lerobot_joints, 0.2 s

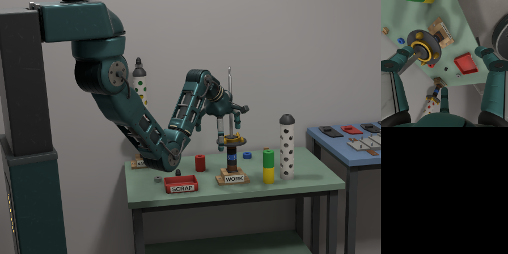R joints -30 31 110 -4 -89 -155, 524 283 194, 14 33 -94, -97 -13 -19, 134, tips 0 -76 153, 65 38 153, -65 37 153. Torso joints 572. Base. Camera -251 -1392 721, 36 90 -26, 92 -38 -4
{"j1.pos": -30.0, "j2.pos": 31.4, "j3.pos": 110.4, "j4.pos": -4.4, "j5.pos": -88.6, "j6.pos": -154.7, "grip.pos": 91, "thumb_x.pos": 0.0, "thumb_y.pos": -75.8, "thumb_z.pos": 152.8, "index_x.pos": 65.0, "index_y.pos": 37.5, "index_z.pos": 152.8, "middle_x.pos": -64.9, "middle_y.pos": 37.5, "middle_z.pos": 152.9, "t1.pos": 571.6, "forward.pos": 0.0, "left.pos": 0.0, "turn_left.pos": 0.0}

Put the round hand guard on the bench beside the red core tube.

{"j1.pos": -26.5, "j2.pos": 33.0, "j3.pos": 104.4, "j4.pos": 0.1, "j5.pos": -85.2, "j6.pos": -158.9, "grip.pos": 91, "thumb_x.pos": 0.0, "thumb_y.pos": -75.9, "thumb_z.pos": 152.8, "index_x.pos": 65.2, "index_y.pos": 38.0, "index_z.pos": 152.7, "middle_x.pos": -65.1, "middle_y.pos": 37.9, "middle_z.pos": 152.9, "t1.pos": 571.6, "forward.pos": 0.0, "left.pos": 0.0, "turn_left.pos": 0.0}
